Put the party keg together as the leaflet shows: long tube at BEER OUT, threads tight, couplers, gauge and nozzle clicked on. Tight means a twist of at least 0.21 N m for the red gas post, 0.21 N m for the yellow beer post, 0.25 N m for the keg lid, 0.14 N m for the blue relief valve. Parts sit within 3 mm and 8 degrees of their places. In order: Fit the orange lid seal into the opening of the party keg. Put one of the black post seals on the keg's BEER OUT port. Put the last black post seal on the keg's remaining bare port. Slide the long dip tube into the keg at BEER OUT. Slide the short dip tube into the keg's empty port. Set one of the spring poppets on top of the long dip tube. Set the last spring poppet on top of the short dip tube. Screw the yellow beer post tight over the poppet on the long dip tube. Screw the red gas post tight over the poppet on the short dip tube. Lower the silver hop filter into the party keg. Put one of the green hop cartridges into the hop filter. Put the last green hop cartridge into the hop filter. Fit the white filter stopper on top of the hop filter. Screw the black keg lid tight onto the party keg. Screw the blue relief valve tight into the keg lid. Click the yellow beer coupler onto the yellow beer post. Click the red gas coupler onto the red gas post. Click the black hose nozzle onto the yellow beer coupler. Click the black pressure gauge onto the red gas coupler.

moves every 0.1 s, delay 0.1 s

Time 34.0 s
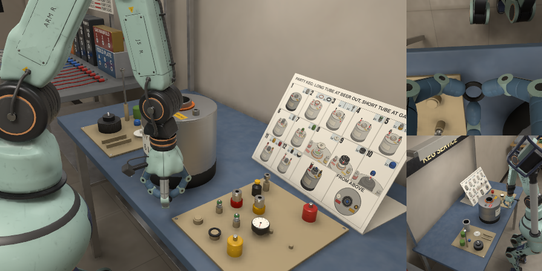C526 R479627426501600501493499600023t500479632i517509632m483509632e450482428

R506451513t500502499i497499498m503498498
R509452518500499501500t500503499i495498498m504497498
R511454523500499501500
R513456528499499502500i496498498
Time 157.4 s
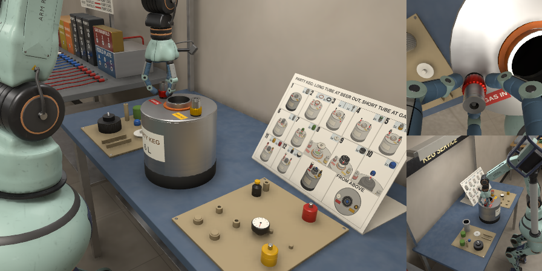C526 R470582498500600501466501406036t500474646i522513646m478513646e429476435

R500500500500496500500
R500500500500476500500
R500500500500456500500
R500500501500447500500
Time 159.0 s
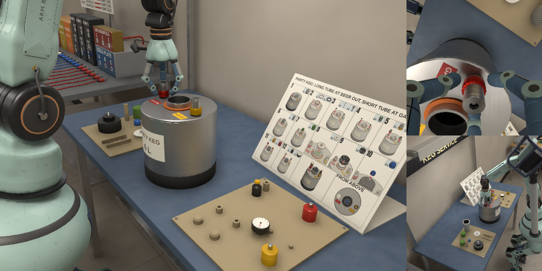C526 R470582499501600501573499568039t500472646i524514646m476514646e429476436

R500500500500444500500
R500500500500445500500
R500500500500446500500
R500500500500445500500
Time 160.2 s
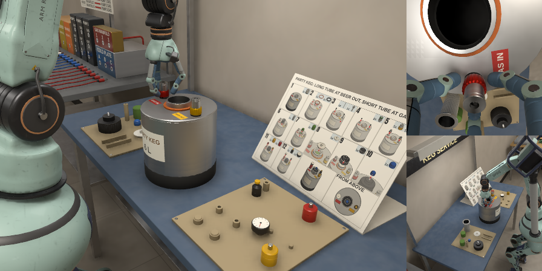C526 R470582499500600501400500503039t500472646i524514646m476514646e429476436

hold
Rt500504500i496498500m503498500
hold
Rt500504500i496498500
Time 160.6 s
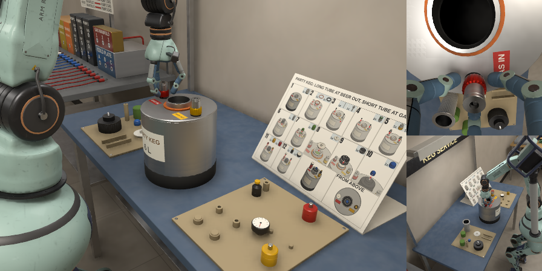C526 R470582499501600501400501501038t500473646i524513646m477514646e429476435

Rt500504500i496498500m503498500
Rt500504500i496498500m503498500
Rt500504500i496498500m503498500
Rt500499500i500500499m503498500
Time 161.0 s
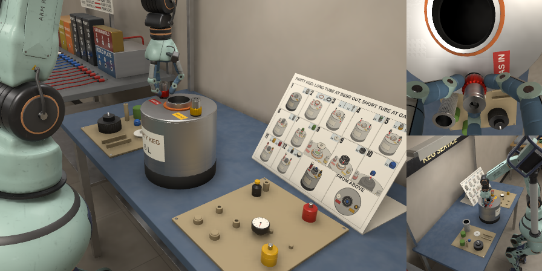C526 R470582499501600501400501501029t500478646i519511647m480511646e429476435

Rt500502499i496498498m502499499
Rt500508497i490494495m508495496
Rt500511496i487492494m511494495
R500500500500504501500
R500500500500524501500t500509496
R500500500500544500500
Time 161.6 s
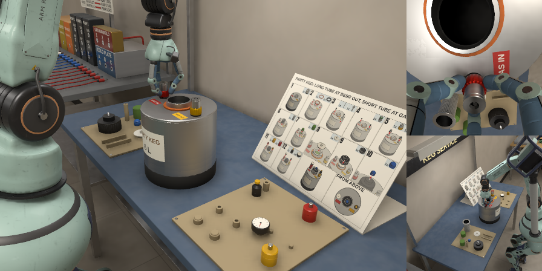C526 R470582499500600501400500504025t500479646i518511646m482510646e429476436

R500500500500553500500i487493494m510493495
R500500500500556500500t500510496i486492493m511492494
R500500500500556500500t500512495i484491492m513491493
R500500500500555500500i483491492
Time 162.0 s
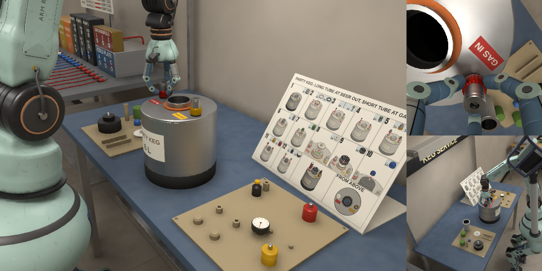C526 R470583499501600501429500570025t500479646i518510646m483511646e429476436

R500500500500555500500m514491493
R500500500500556500500
R500500500500555500500
R500500500500555500500
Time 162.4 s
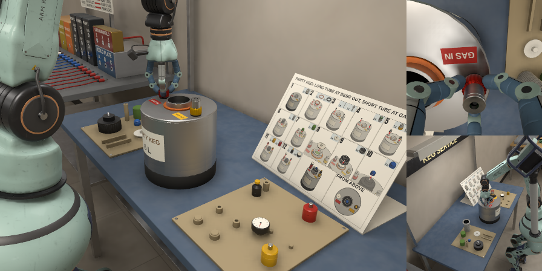C526 R470583499501600501505499600025t500479646i518510646m483510646e429476436

R500500500500555500500
R500500500500555500500
R500500500500556500500
R500500500501555500500
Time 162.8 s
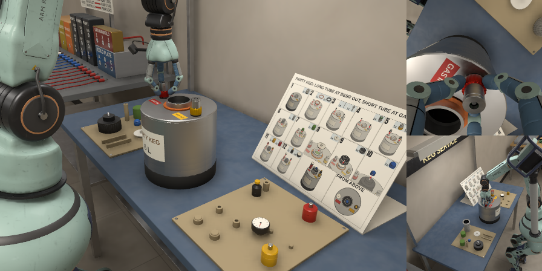C526 R470583498501600500578499563025t500479646i518510646m483510646e429476436

R500500500501555500500
R500500501500555500500
R500500501500555500500
R500500500500556500500
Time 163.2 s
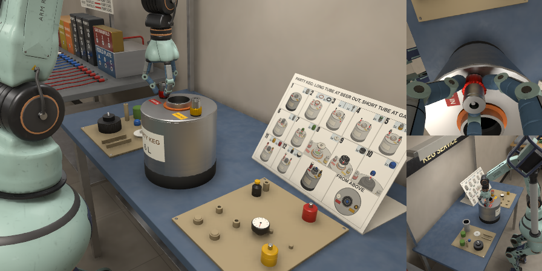C526 R470583498501600501599499485025t500479646i518510646m483510646e429476436

R500500500500556500500
R500500501500556500500
R500500501500555500500
R500500500500556500500m514490492
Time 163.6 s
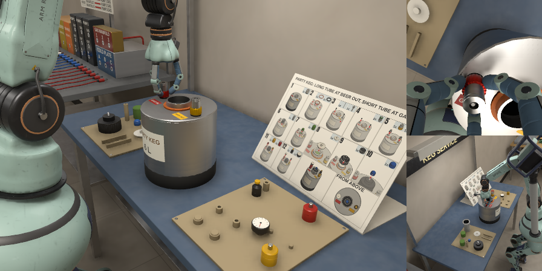C526 R470583498501600501555500416025t500480646i518510646m482510646e429476436

R500500500500555500500
R500500500500552500500
R500500500500532500500
R500500501500511500500
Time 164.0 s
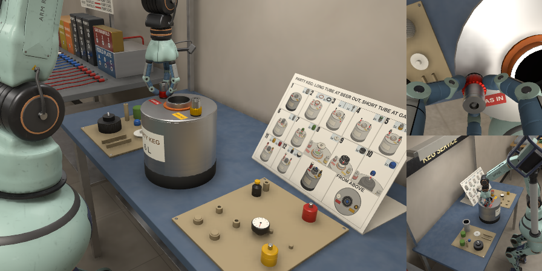C526 R470583498500600501476501403025t500480646i518510646m482510646e429476436

Rt500510496i487493494m512492494
Rt500508496i489494495m509493495
Rt500507497i491495496m508494496
Rt500502499i497498499m503498499
Rt500499500i501500500m499500500
R500500500t500497500i502501500m497501500
Rt500495500i504502500m496502500
Rt500494500i505503499m495503500
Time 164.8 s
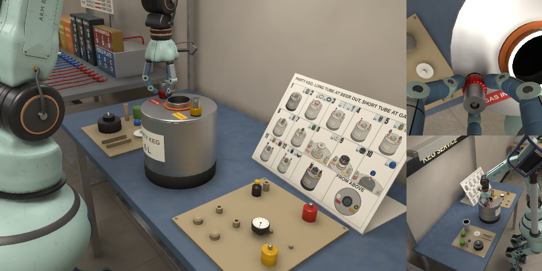C526 R470583499501600501466501406029t500478646i520512647m481511646e429476436

Rt500496500
Ri502501500
R500500500500496500500
R500500500500477500500
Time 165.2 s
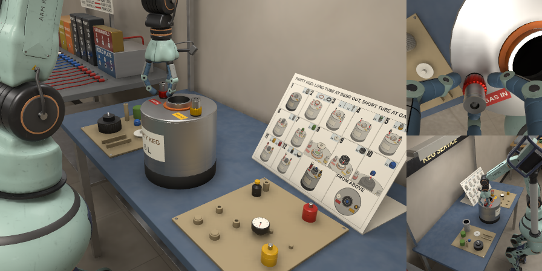C526 R470583499501600501466501406039t500472646i524514646m476514646e429476436

R500500500500457500500
R500500500500448500500
R500500500500446500500
R500500500500445500500
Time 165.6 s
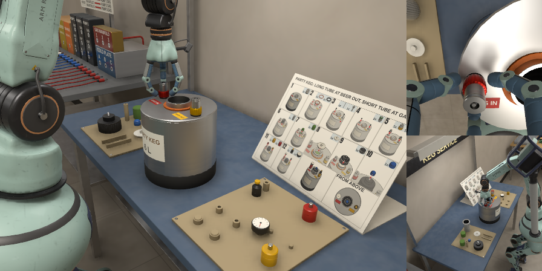C526 R470583499501600501521500402040t500472646i524514647m476514646e429476436

R500500500500445500500
R500500500500445500500
R500500500500445500500
R500500500500444500500
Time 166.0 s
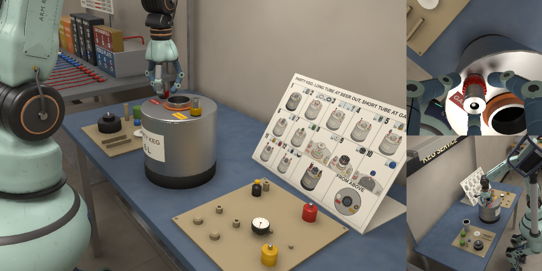C526 R470583499501600500586500449040t500472646i524514647m476514646e429476436

R500500500500445500500
R500500500500445500500
R500500500500445500500
R501500500500445500500
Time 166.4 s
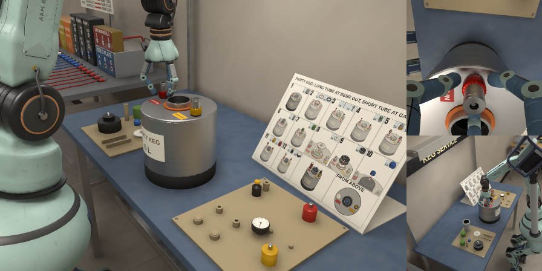C526 R470583499501600501595499530040t500472646i524514647m476514646e429476436

R501500500500445500500
R500500500500446500500
R500500500500445500500
R500500500500445500500
